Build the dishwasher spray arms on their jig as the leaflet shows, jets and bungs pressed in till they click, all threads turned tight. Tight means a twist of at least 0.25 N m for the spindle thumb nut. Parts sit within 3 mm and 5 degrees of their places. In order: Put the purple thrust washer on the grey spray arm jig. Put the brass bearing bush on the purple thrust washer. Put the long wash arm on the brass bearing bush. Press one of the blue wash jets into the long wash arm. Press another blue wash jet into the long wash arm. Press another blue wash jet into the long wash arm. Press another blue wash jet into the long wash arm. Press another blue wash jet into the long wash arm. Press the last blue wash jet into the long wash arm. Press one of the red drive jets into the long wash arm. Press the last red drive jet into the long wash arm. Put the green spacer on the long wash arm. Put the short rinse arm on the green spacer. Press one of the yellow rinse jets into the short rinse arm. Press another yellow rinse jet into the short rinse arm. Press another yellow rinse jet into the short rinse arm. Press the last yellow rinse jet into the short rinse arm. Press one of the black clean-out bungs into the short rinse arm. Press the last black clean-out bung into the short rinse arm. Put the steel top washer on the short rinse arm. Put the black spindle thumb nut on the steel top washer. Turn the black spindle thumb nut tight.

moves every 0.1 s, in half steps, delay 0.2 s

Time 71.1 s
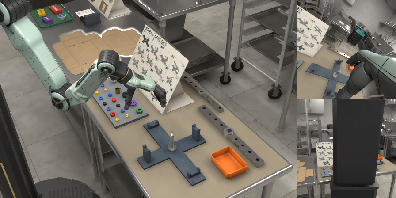C538 R481747556499600500597501525115t519487648i527625649m505626650r484626645e400750573

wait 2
Ri501500500m501500500r500488501
Ri502500500m502500500r500451492
Ri503500500m502500500r502430465
Rm502500500r503442438
Rr503474446
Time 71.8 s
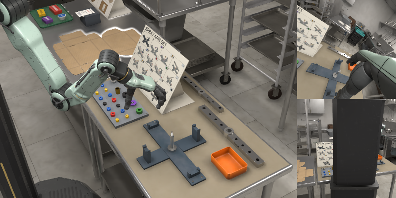C538 R481747556499600500597501525115t519487648i529625649m507626650r483574635e400750573

hold
Rr500500492
hold
B500500501
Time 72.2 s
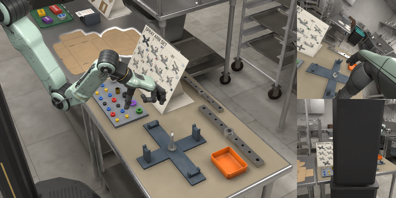C538 R481747556499600500597500525115t519487647i530625649m508626650r486548581e400750573

B500500504
B500500509
B500500513
B500500517
B500500522
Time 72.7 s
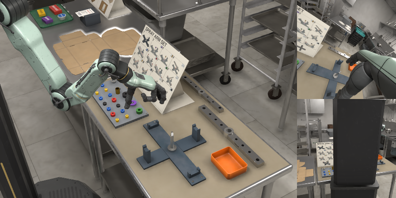C538 R482747558499600500596500527115t519487647i530625649m508626650r486548580e400750575

R501500502 B500500526
B500500529
B500500533
B500500537
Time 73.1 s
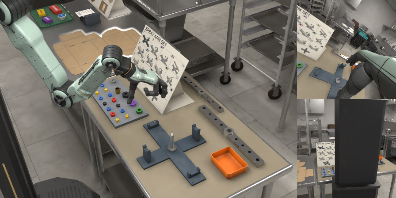C538 R484747568499600500594500534115t519487647i530625649m508626650r486548580e401750579

B500500540
B500500543
B500500547
R499500503 B500500550
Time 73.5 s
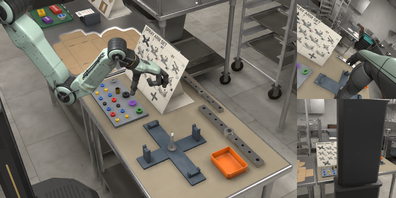C538 R486747585499600500590501544115t519487647i530625649m508626650r486548580e403750587

B500500553
B500500556
B500500558
B500500560
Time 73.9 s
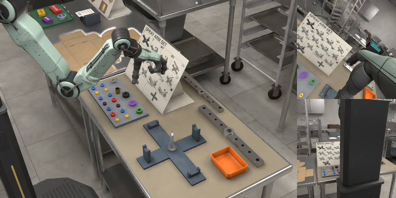C538 R485747609499600500581501558115t519487647i530625649m508626650r486548580e402750598

B500500562
B500500564
B500500566
B500500568
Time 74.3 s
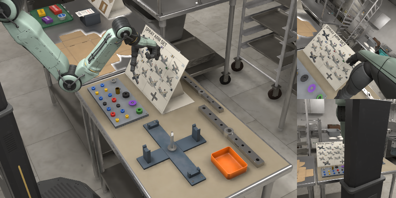C538 R479747636499600500569501572115t519487647i530625649m508626650r486548580e400750610

B500500569
B500500569
B500500570
B500500570
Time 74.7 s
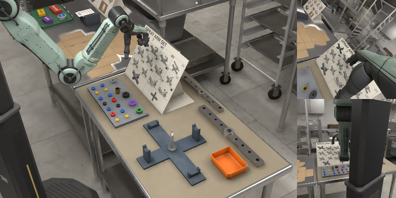C538 R467747665499600500552501585115t519487647i530625649m508626650r486548580e395750622

B500500570
B500500570
B500500570
B500500570
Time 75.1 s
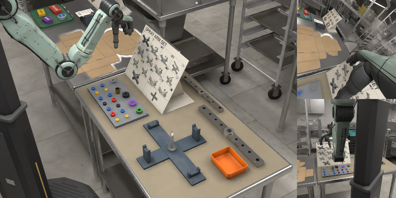C538 R445747693500600499530501595115t519487647i530625649m508626650r486548580e387750634

B500500569
B500500567
B500500566
B500500564
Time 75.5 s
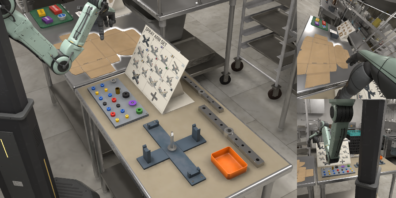C538 R424747712500600499512501599115t519487647i530625649m508626650r486548580e377750643

B500500562
B500500560
B500500558
B500500556
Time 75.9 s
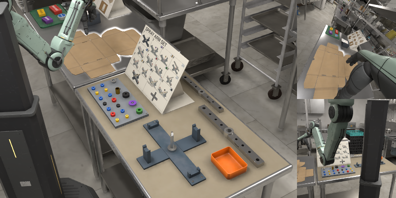C538 R399747726500600499492501600115t519487647i530625649m508626650r486548580e366750649

B500500553
B500500550
B500500547
B500500543
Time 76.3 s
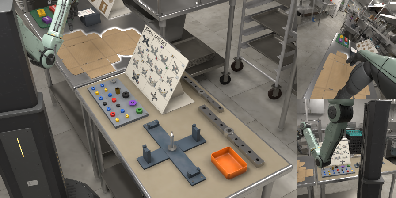C538 R376747734500600499476501597115t519487647i530625649m508626650r486548580e357750653

B500500540
R502500499 B500500536
B500500533
B500500529
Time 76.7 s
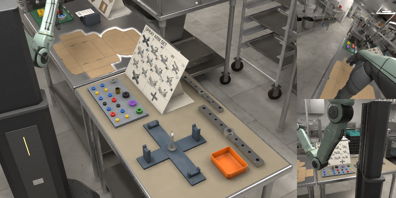C538 R357747738500600499463501593115t519487647i530625649m508626650r486548580e349750655

B500500525
B500500521
B500500517
R502498499 B500500512
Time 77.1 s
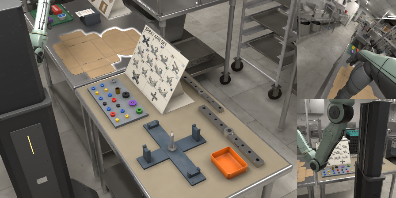C538 R344747739500600499455501589115t519487647i530625649m508626650r486548580e344750655

B500500508
B500500504
B498500501
B492500500
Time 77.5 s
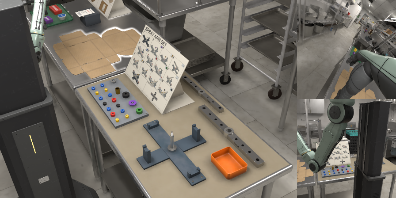C538 R340747739500600499452501588115t519487647i530625649m508626650r486548580e342750656

R502500499 B484500500
B476500500
B469500499
B462500499
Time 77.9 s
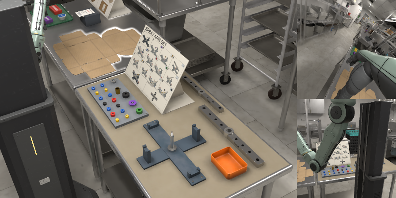C538 R341747735500600499452501588115t519487647i530625649m508626650r486548580e345750650

B456500500
B451500500
B447500500
B443500500
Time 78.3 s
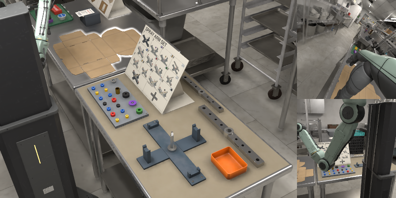C538 R352747717500600499452501588115t519487647i530625649m508626650r486548580e354750633

B440500500
B438500500
B438500500
B439500500
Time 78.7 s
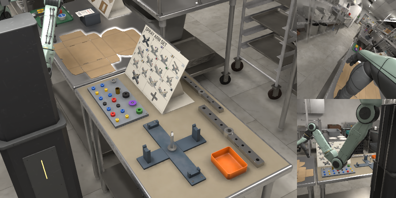C538 R363747697500600499452501588115t519487647i530625649m508626650r486548580e367750610

B440500500
B442500500
B446500500
B450500499
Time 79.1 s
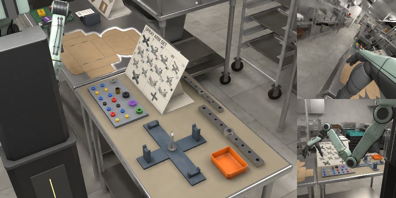C538 R376747673500600499452500588115t519487647i530625649m508626650r486548580e379750587

B456500499
B462500500
B469500500
B476500500
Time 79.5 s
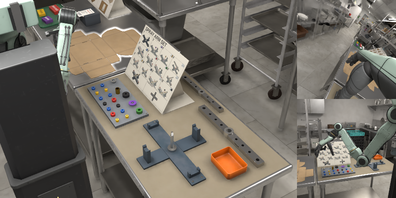C538 R386747654500600500452500588115t519487647i530625649m508626650r486548580e389750569

B483500500
B491500500
B498500499
B500500494
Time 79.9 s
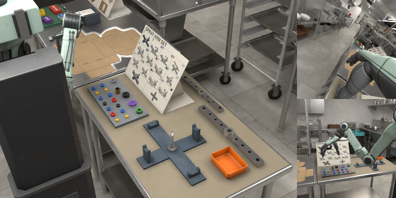C538 R391747645500600500452500588115t519487647i530625649m508626650r486548580e393750562

B500500487
B500500480
B500500473
B500500467
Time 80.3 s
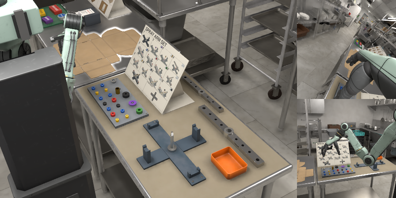C538 R394747646500600499455501589115t519487647i530625649m508626650r486548580e395750562

B501500461
R501500502 B501500456
B500500451
B499500447
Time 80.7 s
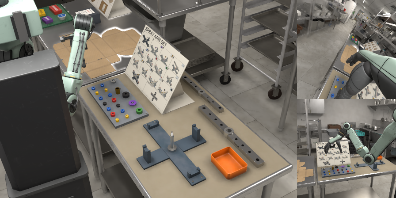C538 R410747644500600499464500593115t519487647i530625649m508626650r486548580e402750561

B500500443
R501500497 B500500439
B500500436
B500500435
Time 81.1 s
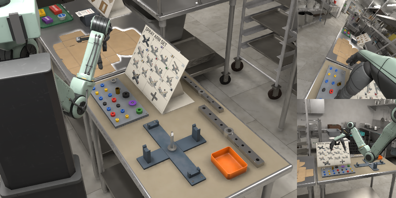C538 R435747638500600500481500598115t519487647i530625649m508626650r486548580e413749558

B500500434
B500500433
B500500432
B500500433
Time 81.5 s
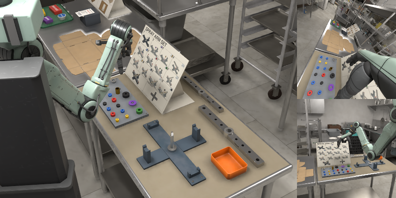C538 R462747626500600499501501600115t519487647i530625649m508626650r486548580e425750552

B500500435
B500500437
B500500440
B500500444
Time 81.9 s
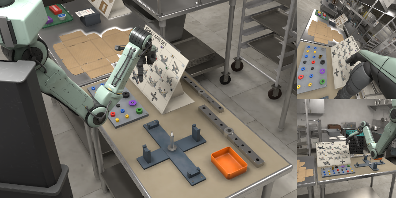C538 R486747609499600500521501598115t519487647i530625649m508626650r486548580e435750543

B500500447
B500500452
B500500457
B500500462
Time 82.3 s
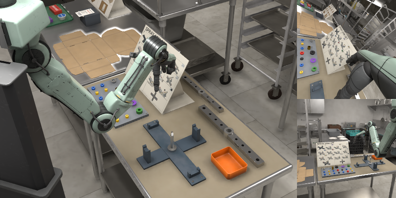C538 R504747591499600500538500593115t519487647i530625649m508626650r486548580e442750535

B500500468
B500500475
R499500503 B500500481
B500500488
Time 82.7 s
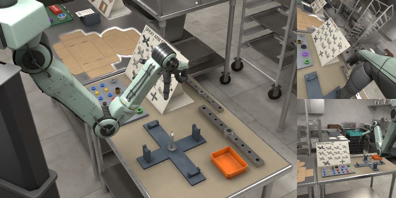C538 R514747576499600500548500588115t519487647i530625649m508626650r486548580e445750530

R499500503 B500500495
hold
hold
R494504507t500501500i500497501m500499500
